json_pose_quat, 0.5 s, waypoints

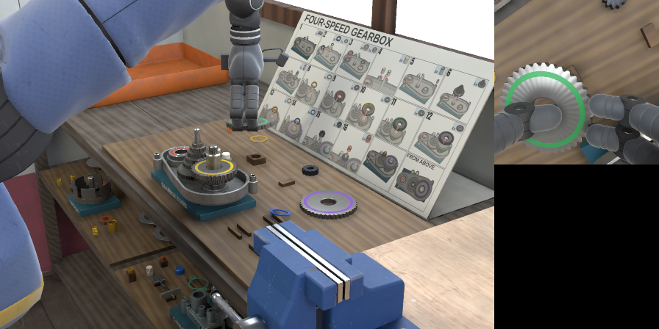R 742 -80 100, 0 1 -100, -83 -55 0, 23, tips 0 -26 162, 15 20 160, -15 20 159. Base. Camera -299 -922 597, 71 58 -40, 62 -78 -2
{"arm": {"position": [0.742, -0.080, 0.100], "rotation": [0.003, -0.881, 0.474, 0.000], "gripper": 0.023, "thumb": [0.000, -0.026, 0.162], "index": [0.015, 0.020, 0.160], "middle": [-0.015, 0.020, 0.159]}, "base": [0.000, 0.000, 0.000]}

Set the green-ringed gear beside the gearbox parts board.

{"arm": {"position": [0.738, -0.103, 0.036], "rotation": [-0.002, -0.895, 0.445, 0.000], "gripper": 0.008, "thumb": [0.000, -0.003, 0.145], "index": [0.015, 0.006, 0.153], "middle": [-0.015, 0.006, 0.153]}}
